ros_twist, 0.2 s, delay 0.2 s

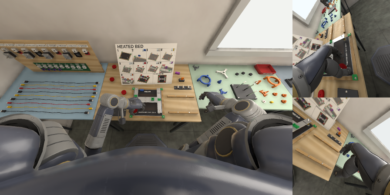R 318 -340 154, 0 0 -100, 100 0 0, 67, tips 15 5 124, 24 87 125, 6 88 125, -10 40 66, -21 40 59. L 312 60 66, 1 2 -100, -33 94 1, 44, tips 31 -16 124, 24 -76 125, 6 -76 125, -10 -41 65, -22 -39 60. Base. Head 0 63. Camera 93 0 685, 46 0 -89, 0 -100 0

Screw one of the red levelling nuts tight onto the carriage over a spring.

right_twist: {linear: {x: 0.005, y: 0.000, z: -0.001}, angular: {x: 0.00, y: 0.00, z: 0.00}}
right_gripper: {position: 0.067}
right_thumb: {thumb_x: 0.000, thumb_y: 0.000, thumb_z: 0.000}
right_index: {index_x: 0.000, index_y: 0.000, index_z: 0.000}
right_middle: {middle_x: 0.000, middle_y: 0.000, middle_z: 0.000}
right_ring: {ring_x: 0.000, ring_y: 0.000, ring_z: 0.000}
right_little: {little_x: 0.000, little_y: 0.000, little_z: 0.000}
left_twist: {linear: {x: 0.005, y: 0.003, z: -0.001}, angular: {x: 0.00, y: 0.00, z: 0.00}}
left_gripper: {position: 0.043}
left_thumb: {thumb_x: -0.057, thumb_y: 0.020, thumb_z: 0.005}
left_index: {index_x: 0.000, index_y: 0.000, index_z: 0.000}
left_middle: {middle_x: 0.000, middle_y: 0.000, middle_z: 0.000}
left_ring: {ring_x: 0.000, ring_y: 0.000, ring_z: 0.000}
left_little: {little_x: 0.000, little_y: 0.000, little_z: 0.000}
cmd_vel: {linear: {x: 0.002, y: 0.000}, angular: {z: 0.00}}
head: {pan: 0.00, tilt: 0.00}
